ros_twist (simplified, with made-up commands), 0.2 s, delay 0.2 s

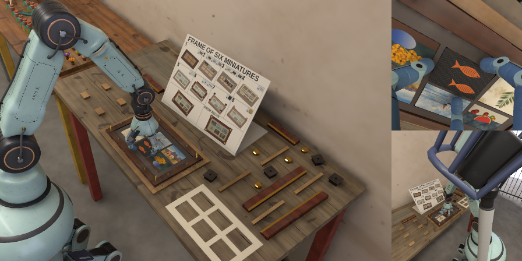R 339 -146 29, 0 1 -100, 26 97 1, 69, tips 0 -42 147, 37 21 146, -37 22 146. Base. Camera -368 -891 1075, 58 43 -69, 61 -80 1

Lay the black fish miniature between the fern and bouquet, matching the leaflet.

twist: {linear: {x: -0.008, y: -0.001, z: 0.002}, angular: {x: 0.00, y: 0.00, z: 0.00}}
gripper: {position: 0.051}
thumb: {thumb_x: 0.000, thumb_y: -0.005, thumb_z: 0.000}
index: {index_x: 0.000, index_y: 0.000, index_z: 0.000}
middle: {middle_x: -0.031, middle_y: 0.017, middle_z: -0.001}
cmd_vel: {linear: {x: 0.000, y: 0.000}, angular: {z: 0.00}}
